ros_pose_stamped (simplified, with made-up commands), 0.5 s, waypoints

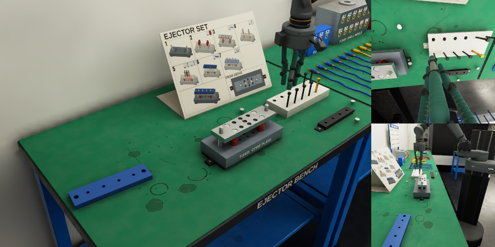R 267 -479 127, 0 0 -100, -34 -94 0, 26. Base. Camera 790 575 722, -13 -82 -56, -99 16 0
pose: {position: {x: 0.2669, y: -0.4793, z: 0.1270}, orientation: {x: -0.985, y: 0.174, z: 0.002, w: 0.001}}
gripper: {position: 0.0261}
base: {forward: 0.0000, left: 0.0000, turn_left: 0.000}

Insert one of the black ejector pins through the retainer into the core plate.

pose: {position: {x: 0.2599, y: -0.4840, z: 0.1181}, orientation: {x: -0.985, y: 0.174, z: 0.003, w: -0.002}}
base: {forward: 0.0001, left: 0.0000, turn_left: 0.000}
